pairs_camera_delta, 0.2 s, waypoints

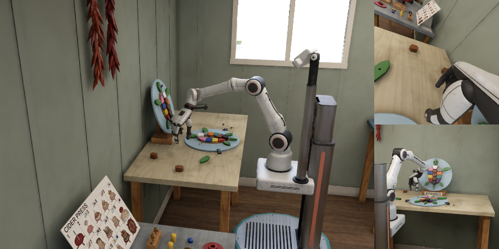R -29 92 2480, 2 94 34, -72 25 -65, 46, tips 21 20 177, 22 113 178, 9 62 105, -14 57 93, -31 55 84. Base. Camera 1032, 1 -94 -35

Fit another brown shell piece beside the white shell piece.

position x=-51 y=+11 z=-32 rotation rx=-0.1 ry=+9.8 rz=+5.2 grip=-1 thumb thumb_x=+0 thumb_y=+0 thumb_z=+0 index index_x=+0 index_y=+0 index_z=+0 middle middle_x=+0 middle_y=-1 middle_z=+0 ring ring_x=+0 ring_y=+0 ring_z=+0 little little_x=+0 little_y=+0 little_z=+0 | base forward=+0 left=+0 turn_left=+0.0
